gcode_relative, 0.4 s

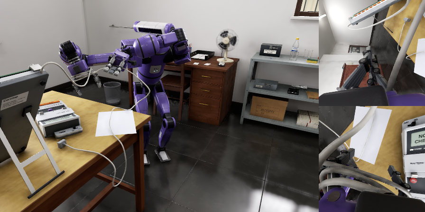R 517 -504 935, 18 36 -92, -3 -93 -37, 106. L 658 -387 1068, 88 -44 -19, -31 -22 -92, 0. Camera 1815 -473 1376, -88 26 -40, 28 96 1

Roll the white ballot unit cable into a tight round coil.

T1 G91 G1 X29.3 Y-24.0 Z32.2 A-0.5 B-10.6 C-8.4 S108.4
T2 G91 G1 X-52.8 Y14.2 Z10.8 A-4.4 B2.0 C10.0 S0.0
